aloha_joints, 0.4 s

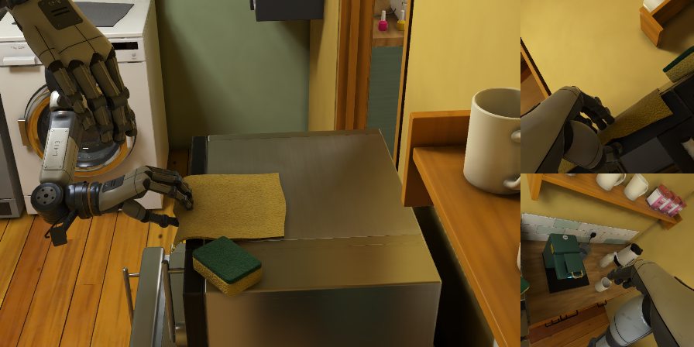R joints 110 13 -83 100 -106 96 -95, 436 43 327, 0 0 -100, 100 0 0, 96, tips 15 -12 123, 21 106 124, 4 106 125, -13 107 122, -28 104 102. L joints -24 30 -45 97 -89 -96 120, 282 284 -6, 61 58 -53, -38 -37 -85, 26, tips 15 -26 124, 21 -68 126, 4 -68 126, -13 -65 122, -28 -65 109. Torso joints 927. Camera 1088 -380 700, -58 63 -52, 74 67 -2
[-0.415, 0.521, -0.780, 1.690, -1.558, -1.676, 2.101, 0.27, 0.015, -0.026, 0.124, 0.021, -0.068, 0.126, 0.004, -0.068, 0.126, -0.013, -0.065, 0.122, -0.028, -0.065, 0.109, 1.921, 0.234, -1.447, 1.745, -1.845, 1.671, -1.660, 1.00, 0.015, -0.012, 0.123, 0.021, 0.106, 0.124, 0.004, 0.106, 0.125, -0.013, 0.107, 0.122, -0.028, 0.104, 0.102, 0.927]

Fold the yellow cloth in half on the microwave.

[-0.424, 0.535, -0.774, 1.730, -1.555, -1.676, 2.076, 0.12, 0.015, -0.033, 0.124, 0.021, -0.058, 0.125, 0.004, -0.059, 0.125, -0.013, -0.057, 0.122, -0.028, -0.057, 0.109, 1.921, 0.234, -1.447, 1.745, -1.845, 1.671, -1.661, 1.00, 0.015, -0.012, 0.123, 0.021, 0.106, 0.124, 0.004, 0.106, 0.125, -0.013, 0.107, 0.122, -0.028, 0.104, 0.102, 0.927]
